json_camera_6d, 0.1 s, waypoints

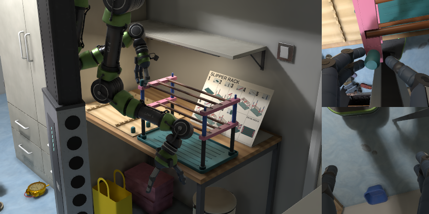R 19 303 1657, 0 92 39, 89 -18 42, 126, tips 0 -75 146, 12 74 147, -12 74 147. L -89 -120 2055, -4 89 45, 45 42 -79, 33, tips 0 26 145, 12 -25 147, -12 -24 146. Base. Camera 1007, 0 -92 -39
{"right": {"position": [0.019, 0.303, 1.657], "rotation": [-0.452, -0.348, 0.821, 0.892, -0.179, 0.415], "gripper": 0.126, "thumb": [0.000, -0.075, 0.146], "index": [0.012, 0.074, 0.147], "middle": [-0.012, 0.074, 0.147]}, "left": {"position": [-0.089, -0.120, 2.055], "rotation": [0.891, -0.170, 0.421, 0.452, 0.416, -0.789], "gripper": 0.033, "thumb": [0.000, 0.026, 0.145], "index": [0.012, -0.025, 0.147], "middle": [-0.012, -0.024, 0.146]}, "base": [0.000, 0.000, 0.000]}

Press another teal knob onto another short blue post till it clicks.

{"right": {"position": [0.019, 0.303, 1.657], "rotation": [-0.454, -0.351, 0.819, 0.891, -0.185, 0.414], "gripper": 0.126, "thumb": [0.000, -0.075, 0.146], "index": [0.012, 0.074, 0.147], "middle": [-0.012, 0.074, 0.147]}, "left": {"position": [-0.085, -0.146, 2.045], "rotation": [0.892, -0.170, 0.418, 0.450, 0.407, -0.795], "gripper": 0.040, "thumb": [0.000, 0.029, 0.145], "index": [0.012, -0.028, 0.147], "middle": [-0.012, -0.028, 0.146]}, "base": [0.000, 0.000, 0.000]}
